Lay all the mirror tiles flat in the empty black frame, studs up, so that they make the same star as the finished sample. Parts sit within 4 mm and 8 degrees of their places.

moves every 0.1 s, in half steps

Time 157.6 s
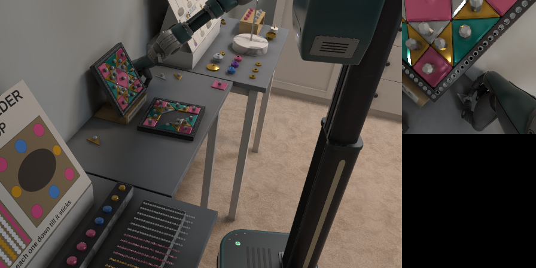C536 R457710599495600501401495510001t518534606i519557608m507544565r490541559l479540553e547613618

Rm500501499r499501499l500501499
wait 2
R502470496
R506442496
R526438490e522458529
R554454478
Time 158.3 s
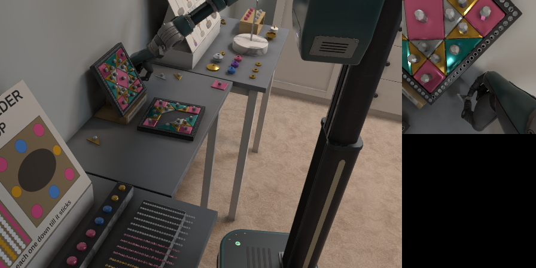C536 R459701599495600501401495510002t518534606i519557608m507545565r490541558l478541552e550608622

R587470462500496500500
R608480445500490500500
R615488428501474498500
R608492414501458498500
R597496403500446500500
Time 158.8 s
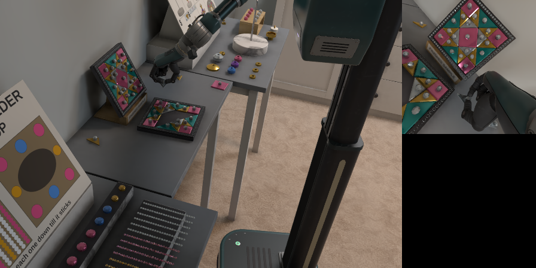C536 R484696584495600501400495492002t518534606i519557608m507545565r490541558l478541552e565602629

R585500391498440499500
R568504381498438499500e485502495
R543506373498438499500
R500506376500438500500
R462508389501440498500
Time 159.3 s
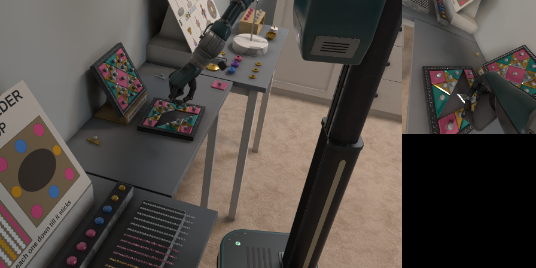C536 R498697553495600497419495441002t518534606i519557608m507545565r490541558l478541552e558604627

R435510434501450498500
R427510477498460499500
R442508503497474501500e411444463
R466506507501488503500
R495508502
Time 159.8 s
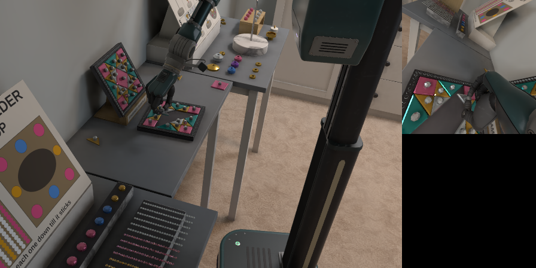C536 R483700546497600496442495419002t518534606i519557608m507545565r490541558l478541552e533596616

R503504499
hold
hold
hold
hold
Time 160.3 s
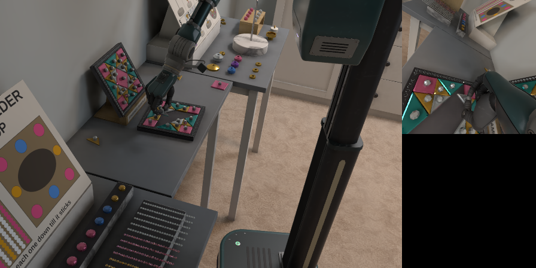C536 R483700546497600496442495419002t518534606i519557608m507545565r490541558l478541552e533596616

R504500495
hold
hold
R502502496
R503514497
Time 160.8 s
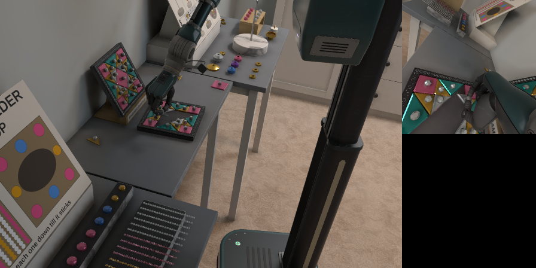C536 R483701546497600496442495419002t518534606i519557608m507545565r490541558l478541552e533597616

R503526497500498500500
R503526497
R501518498500500500500
R503514499
R503510497
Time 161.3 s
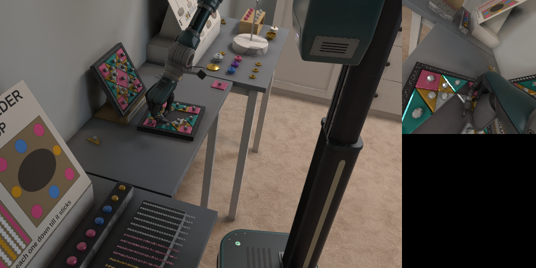C536 R484707546497600496442495418002t518534606i519557608m507545565r490541558l478541552e532600614

hold
hold
R501500498
hold
Rt500502499i501496498
Rt500501500i500499500
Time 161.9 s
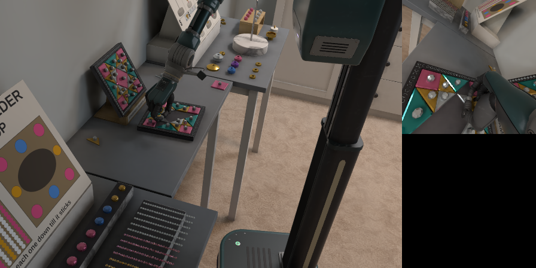C536 R484707546497600496442495418002t518534606i519557608m507545565r490541558l478541552e532601614

R502498496t500499500i500501500
Rt500498500
R503496497t500498500i500502500
R503496499t500497500i500502500
R503492499t500494501i499507500m500500502r500500501l500500501
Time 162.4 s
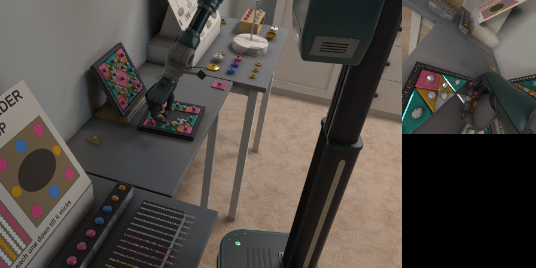C536 R483706546497600496442495419007t518530607i519560609m507545565r490541558l478541552e532600614

R502480496t499495500i498508499m500499505r500499504l500500503
R501464494500502500500i499506499m500499507r500499504l500499503
R489460484500512500500t499500499l500500503
R476466476500524500500i500501500m500500504r500500502l500500502
R459478460501540498500r500500502
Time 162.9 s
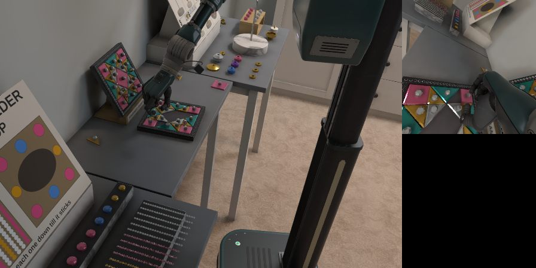C536 R480698542497600496433495426013t517527606i517567608m507543573r490540562l478540557e536602616

R443484446500554500500m500500502r500500502l500500502e509584469
R434490436500564500500r500500502e494586449
R433492433501566503500r500500502l501500501e480582432
R436496432501566503500r500500502e468574418
R435498434502566501500l501499501
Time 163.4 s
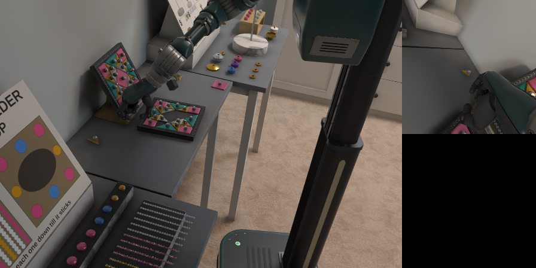C536 R462696526496600498403495474013t517527606i517567608m507543574r490540566l478540558e533622602

R431502439502564501500
R426504445502564501500
R420506458502564501500
R417508470502564501500e452512381
R426512485502556501500e455494393
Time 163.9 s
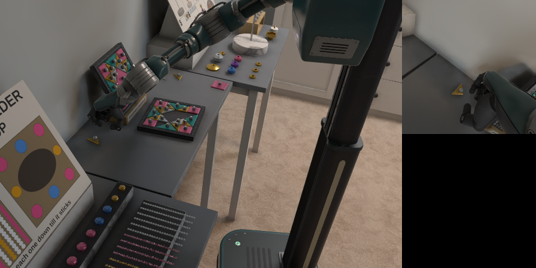C536 R442698515496600501405496532013t517527606i517567608m507543574r490540566l479540559e522632573

R439518495501544503500e463488410
R464532502501526503500e481494435
R487542501501512503500
R500530500
R501510498
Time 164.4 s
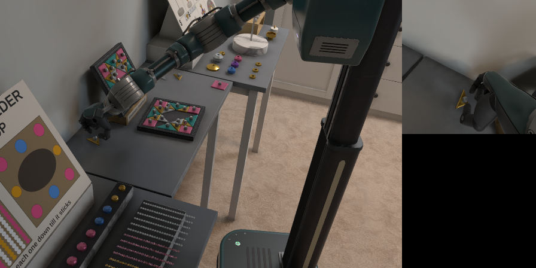C536 R435706516495600502412495547013t517527606i517567608m507543574r490540566l479540559e518632558

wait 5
R501498498
hold
hold
hold
R501512498t501505500i501495500
R500522500
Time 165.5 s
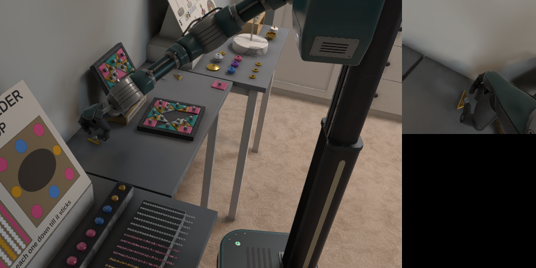C536 R435707516495600502412495547010t517529606i518565608m507543574r490540566l479540559e518632557

R501522498i500495500
R503512499500500500500t500502500i500495500
Ri500495500
R503500499t500502500i501495500
Rt500503500i501495500
Rt500500499i500499499
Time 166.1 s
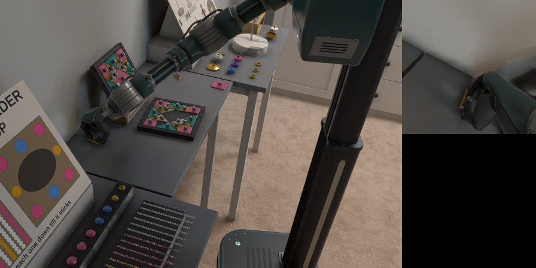C536 R435710516495600502412495547003t518533607i519558609m507543574r490540566l479540559e518633555

Rt500502498i500497497m500500498r500500498l500500499
Rt500503498m500500497r500500497l500500497
Ri501496499m500500497
Rt500503499m500500497r500500497l501501498
Ri501496498m500500497r500500497l501501498
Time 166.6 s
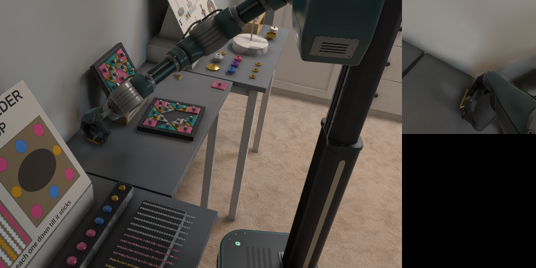C536 R435710516495600502412495547002t518534606i519557608m507544571r490540563l479540556e518633555

Rm500500497l501501498
R503494499m500500497r500500497l500500498
R503470499
R506444501500498500500m500500497r500501498l500500498
R524440504500486500500
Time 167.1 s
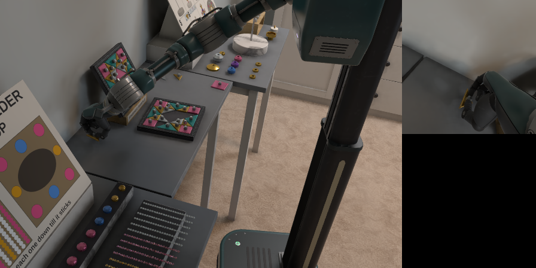C536 R435704516495600502412495547002t518534606i519558608m507544566r490540559l478541553e518632559

R549452508500470500500e514492587
R583470519500450500500m500501499r500501499l500501499e533492619
R608480528500434500500e551486641
R623492539501428498500e564476642
R622498545501426498500e568462633
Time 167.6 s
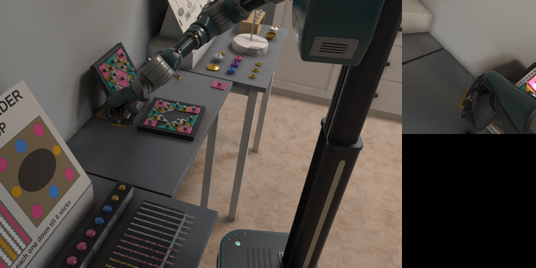C536 R456696522494600500400494503002t518534606i519558608m507545564r490542558l478542552e528629590

R617504552500424500500e569446622
R609508559500426500500e565436610
R588510563498434499500e553432587
R564514559499446497500e536438562
R533514539498468499500e516460533
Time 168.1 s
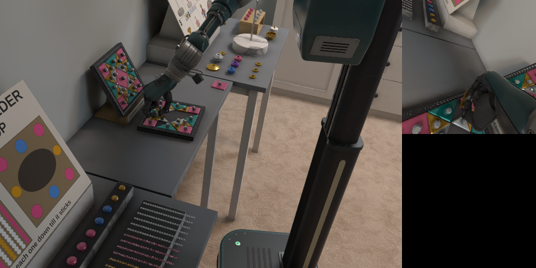C536 R481698538495600498416495445002t518534606i519558608m507545564r490542558l478542552e543614615

R512516516
R503510503500496500500
R501502498501498498500
hold
R503500499
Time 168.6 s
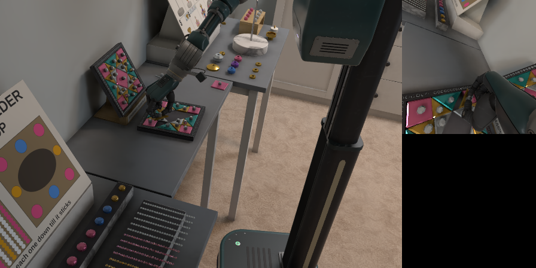C536 R482700540496600497420495440002t518534606i519558608m507545564r490542558l478542552e543612617

hold
hold
hold
R503500499
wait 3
R502512496
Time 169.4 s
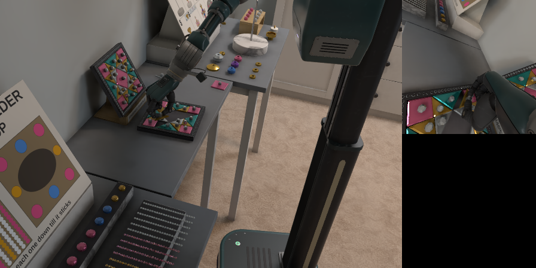C536 R483701540496600497420495440002t518534606i519558608m507545564r490542558l478542552e543612617

R502526496
R502528496
R502520496
R502512496
hold
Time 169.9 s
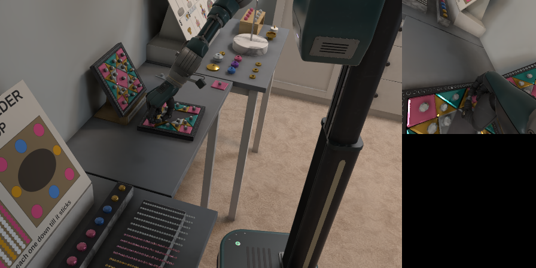C536 R483706540497600497420495440002t518534606i519558608m507545564r490542558l478542552e543615615

R501502498
R501504498
hold
hold
hold
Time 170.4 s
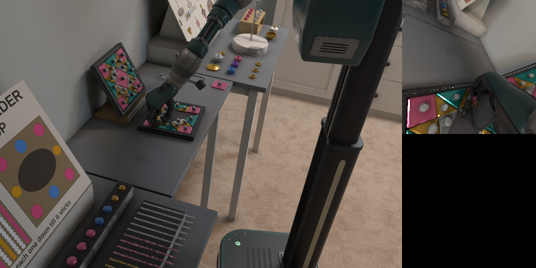C536 R482707540496600497420495440002t518534606i519558608m507545564r490542558l478542552e543616614

R503498499t500501500i500498499
R503496499t500499500i500499500
Ri500501500
Rt500498500i500502500
R501496498t500498500i500503499
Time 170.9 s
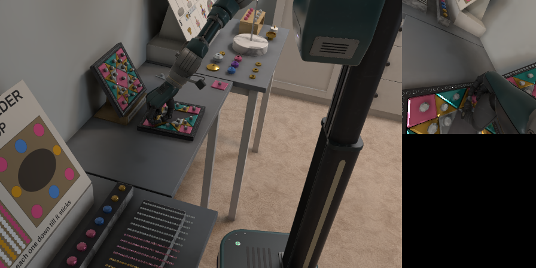C536 R483707540496600497420495440005t518532606i518559608m507545564r490542558l478542552e543616615

R501492498t500497501i500503500
R503478497t500494501i499507500m500499504r500500502l500499501
R504464502t500496500m500500506l501498505
R501460522m500500506r500499506
R501466548500502500500m500500506l500499502
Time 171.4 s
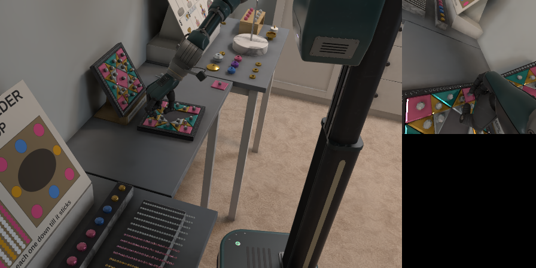C536 R482700543496600497420495441014t518527606i518567608m507544570r490541562l479540556e544611617

R498474584r500499505l500500502
R497482610500506500500r500500502
R494488627499516502500r500500502
R496492627500526500500l500500502e545458531
R496496627500532500500e548468525
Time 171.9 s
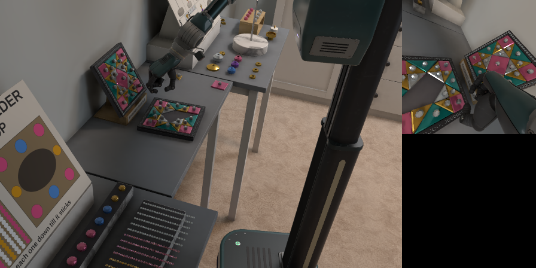C536 R481696574496600497412495452013t518527606i518567608m507544574r490540566l478539559e554599627

R497498626500536500500e546476520
R498502628500538500500m499500501e541484516
R496502627502538501500e530488511
R498508628502538501500
R498508624500538500500
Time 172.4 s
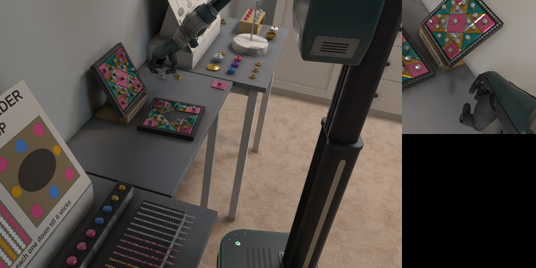C536 R480697608495600499401495485013t518527606i518567608m506544574r490540566l478539559e564595631

R498514608500534500500
R498520589502526501500
R499534552502516501500
R500542520
R500530500
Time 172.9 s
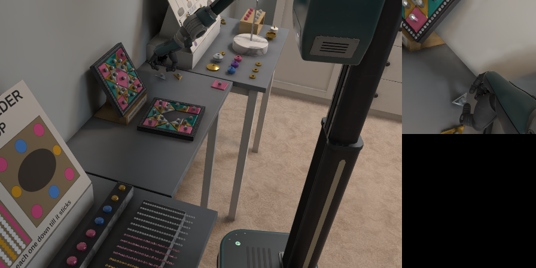C536 R479705624495600500400495501013t518527606i518567608m506544574r490540566l478539559e564599630

R502510496
hold
hold
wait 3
R502498495
hold
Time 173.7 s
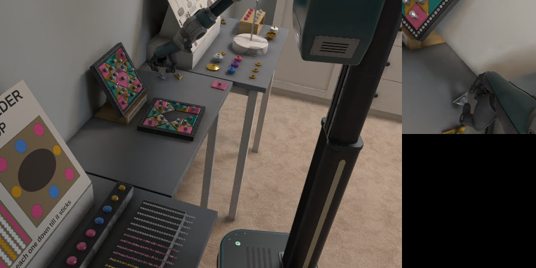C536 R479706624495600500400495501013t518527606i518567608m506544574r490540566l478539559e564600629

hold
hold
R502512496t500505500i501495500
R500524496
R500522496i500495500
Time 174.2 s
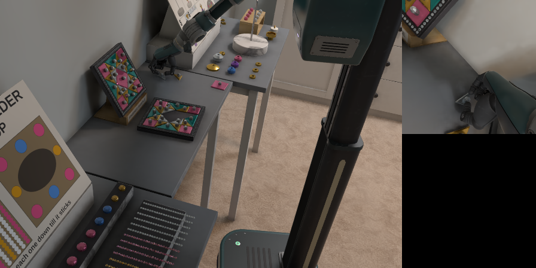C536 R479709624495600500400495501007t518531606i518563608m506544574r490540566l478539559e563602629

R502510496t500502500i500495500
R503502499i500495500
Rt500502500i501495500
Rt500503500i501494500
Rt500500499i500499499
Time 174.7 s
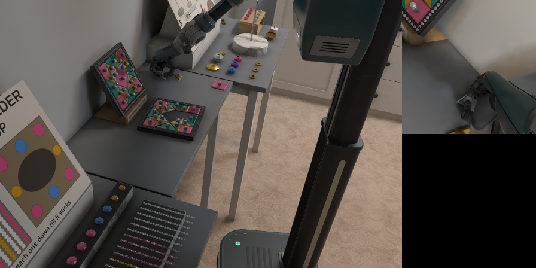C536 R478710624495600500400495501002t518533607i519557609m506544574r490540566l478539559e563604628

Rt500501499i500498498m500500499r500500499
Rt500503498i500497497m501500497r500500497l501500497
hold
Rt501504498i501496498m500500497r500500497
Rm500500497r500500497l500500498
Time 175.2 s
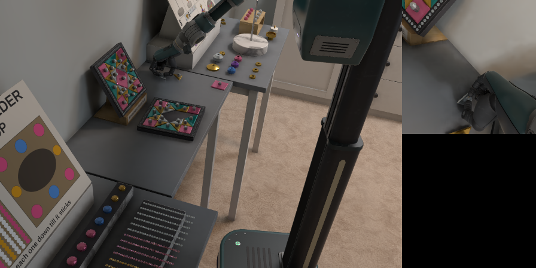C536 R478710624495600500400495501002t518534606i519557608m506544571r490540563l479540556e563604628

Rm500500497l500500498
R503494497t500503499m500500497r500500497l500501498
R503470497
R506446492m500500497r500501498l500501498
R512442473500506500500
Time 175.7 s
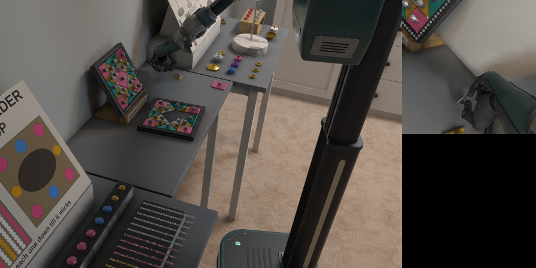C536 R479703623495600500400495501001t518534606i519557608m506544566r490541559l478541553e564599630

R520454445499510497500
R532470413499518497500m500501499r499501499
R538478390500524500500
R542486376502526501500e504520495
R541492374500526500500
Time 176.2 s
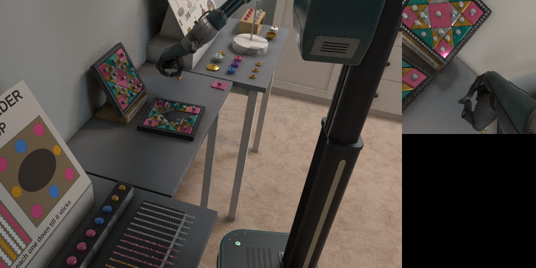C536 R487696598495600501402495520002t518534606i519557608m506545565r490542558l478541553e571600631

R541498374500528500500
R544504375500528500500
R544506375501526498500
R543510379501526498500
R537512392501524498500e467580446
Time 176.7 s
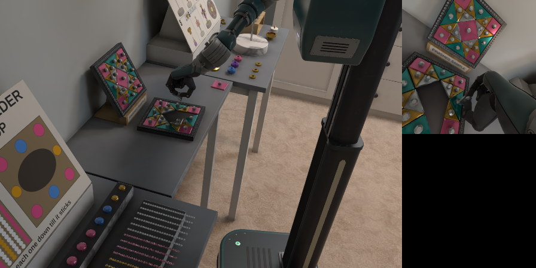C536 R498697566495600502410495544002t518534606i519557608m506545565r490542558l478541553e565618622

R530512413501518498500e472566450
R518514449500510500500e484540467
R512516479500504500500
hold
hold
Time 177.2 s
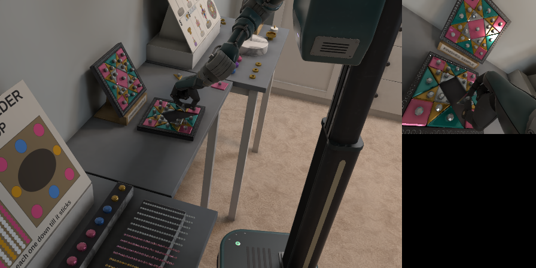C536 R502700557495600502413495550002t518534606i519557608m506545565r490542558l478541553e561628614

hold
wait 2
R501500498
R498500499
hold
R501498498
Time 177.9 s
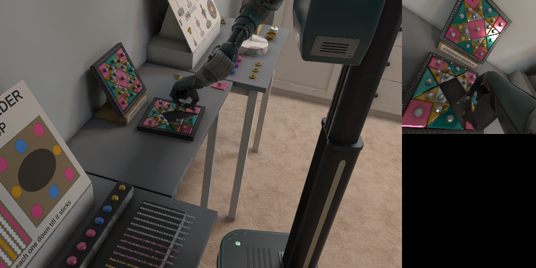C536 R501700557496600502413495550002t518534606i519557608m506545565r490542558l478541553e561628614

hold
hold
R503512497500504500500
R503526497500506500500
R503528497
R503520499
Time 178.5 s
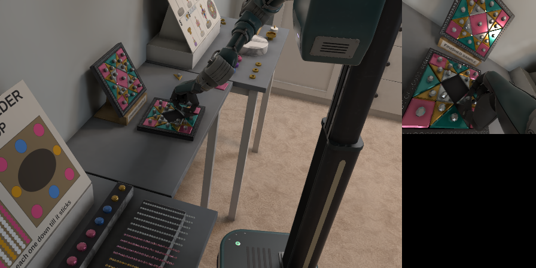C536 R501705556496600502415495552002t518534606i519557608m506545565r490542558l478541553e561630613

R502512501
R502506501
R501504498
R501502498
hold
hold
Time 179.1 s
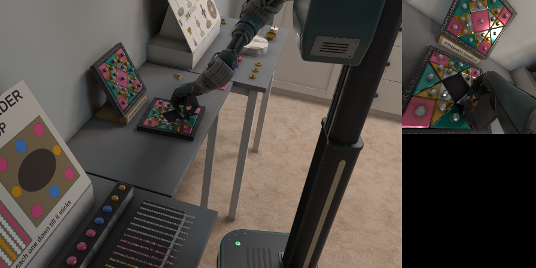C536 R501706557496600502415495552002t518534606i519557608m506545565r490542558l478541553e561631612

Rt501502499i500498499
Rt501500500i500499500
R501496498t500499500i500501500
Rt499498500i500502500
R501496498t499497500i500502499
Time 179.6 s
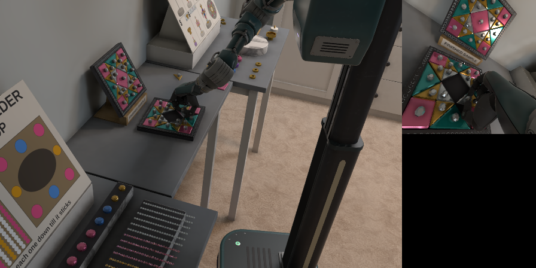C536 R501706557496600502415495552005t518532606i519559608m506545565r490542558l478541553e561631612

R503494499t500496501i500503500
R503478499t500494501i499508500m500499503r500500502l500499502
R501464503502502501500t500496500i499507500m500499505r500500504l500499504
R499460522502506501500m500499507
R499466548500512500500m500500506r500500503l500500503
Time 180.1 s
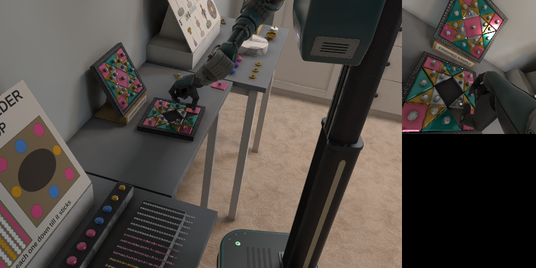C536 R501699560495600503416495554014t517526607i518567608m506543571r490542562l478540556e562628615

R496474583500518500500r500500502e518446543
R494482609500524500500m500500502r500500502l501500502e523436547
R492488621500526500500r500500502e527436543
R492494623500528500500e528440536
R492496623500528500500r500499501l500499501
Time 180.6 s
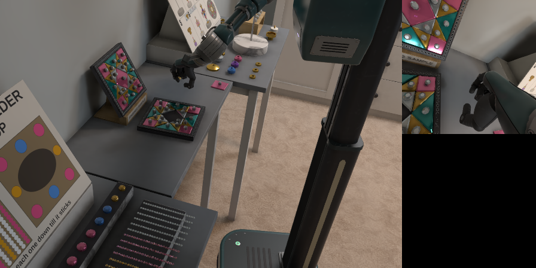C536 R499696590496600503431495572014t517526607i518567608m506543574r490542565l479540559e568614625

R492500623500528500500r500499501
R493504624500528500500
R492508621500528500500r500499501
R493512606502524501500
R495520585502518501500
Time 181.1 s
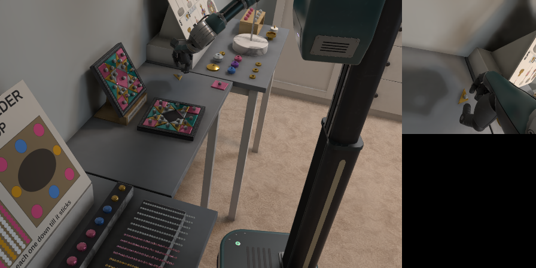C536 R496699621497600504449495586014t517526607i518567608m506543574r490540566l478539559e572605629

R498534549502510501500
R500542520500504500500
R502530501500502500500
hold
hold
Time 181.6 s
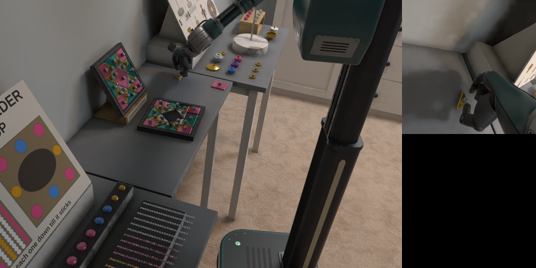C536 R496705626498600504452495588014t517527607i518567608m506543574r490540566l478539559e571609628

hold
R501512498t500505500i500495500
R498524499e490514493
R499522497i500495500e489510495
R501510498t500502500i501495500
